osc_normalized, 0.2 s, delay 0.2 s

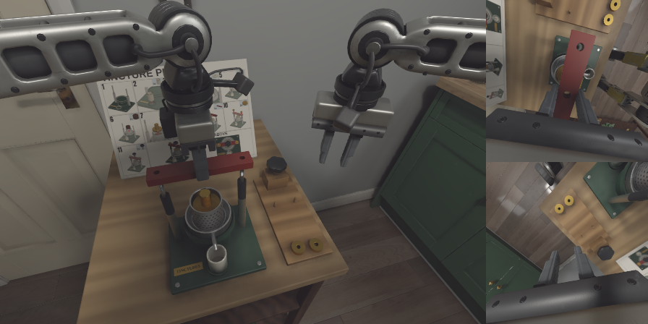R 400 -277 1017, 0 0 -100, 50 87 0, 28. L 429 -27 1030, 0 0 -100, -100 0 0, 32. Base. Camera 120 -22 1317, 71 -19 -68, -26 -97 0

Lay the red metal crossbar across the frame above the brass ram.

[0.000, 0.000, 0.000, 0.000, 0.000, 0.000, 0.49, 0.007, -0.001, -0.051, 0.000, 0.000, 0.000, 0.57, 0.000, 0.000, 0.000]
